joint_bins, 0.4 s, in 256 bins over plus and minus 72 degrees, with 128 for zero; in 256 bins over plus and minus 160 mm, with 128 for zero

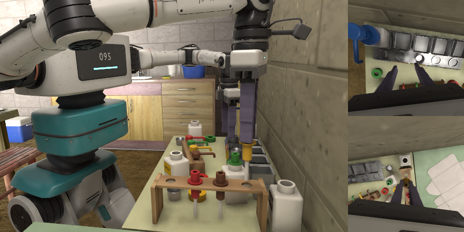R joints 104 11 -93 59 102 -96 48, 563 -71 201, 0 0 -100, 0 -100 0, 19. L joints 94 66 -98 110 -89 86 -104, 425 320 81, 0 -1 -100, 53 -85 0, 60. Torso joints 327. Base. Camera 649 -574 359, -44 87 -23, 90 44 -3

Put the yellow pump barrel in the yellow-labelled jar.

136 132 135 151 135 122 149 21 125 147 126 139 123 125 123 120 129 128 128 128
